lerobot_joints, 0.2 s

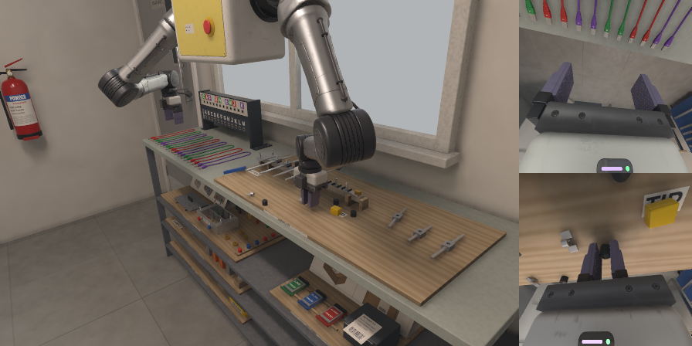R joints -21 41 -49 120 7 -75 59, 115 -205 843, 0 0 -100, -2 -100 0, 17. L joints -51 17 54 117 48 -91 -33, 39 569 991, 0 0 -100, 0 -100 0, 94. Torso joints 558. Base. Camera -559 -888 1337, 54 75 -38, 80 -60 -6
{"right_j1.pos": -21.5, "right_j2.pos": 41.1, "right_j3.pos": -49.1, "right_j4.pos": 119.6, "right_j5.pos": 7.4, "right_j6.pos": -74.7, "right_j7.pos": 59.3, "right_grip.pos": 18, "left_j1.pos": -51.0, "left_j2.pos": 17.4, "left_j3.pos": 54.3, "left_j4.pos": 117.4, "left_j5.pos": 47.8, "left_j6.pos": -90.5, "left_j7.pos": -33.4, "left_grip.pos": 100, "t1.pos": 558.0, "forward.pos": 0.0, "left.pos": 0.0, "turn_left.pos": 0.0}

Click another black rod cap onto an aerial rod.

{"right_j1.pos": -19.8, "right_j2.pos": 38.8, "right_j3.pos": -49.4, "right_j4.pos": 123.6, "right_j5.pos": 7.2, "right_j6.pos": -81.3, "right_j7.pos": 59.2, "right_grip.pos": 0, "left_j1.pos": -51.0, "left_j2.pos": 17.5, "left_j3.pos": 54.4, "left_j4.pos": 117.4, "left_j5.pos": 47.9, "left_j6.pos": -90.5, "left_j7.pos": -33.4, "left_grip.pos": 100, "t1.pos": 557.9, "forward.pos": 0.0, "left.pos": -0.1, "turn_left.pos": 0.0}
